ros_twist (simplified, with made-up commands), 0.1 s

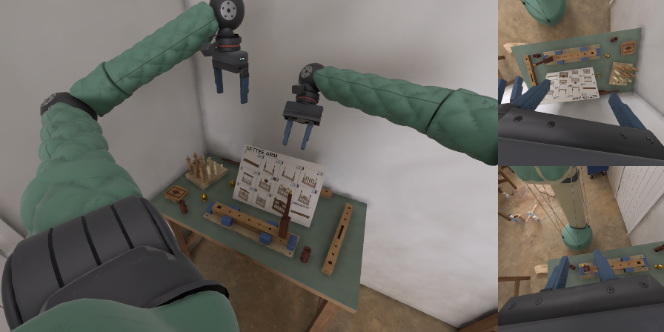R 581 384 500, -62 -26 -74, -39 92 0, 46. L 506 591 615, 0 0 -100, 0 100 0, 110. Base. Camera 117 77 834, 53 58 -62, 74 -67 0

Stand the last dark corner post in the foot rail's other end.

right_twist: {linear: {x: 0.009, y: -0.002, z: -0.003}, angular: {x: 0.00, y: 0.00, z: 0.00}}
right_gripper: {position: 0.046}
left_twist: {linear: {x: 0.013, y: -0.004, z: -0.004}, angular: {x: 0.00, y: 0.00, z: 0.00}}
left_gripper: {position: 0.110}
cmd_vel: {linear: {x: 0.105, y: -0.082}, angular: {z: 0.38}}
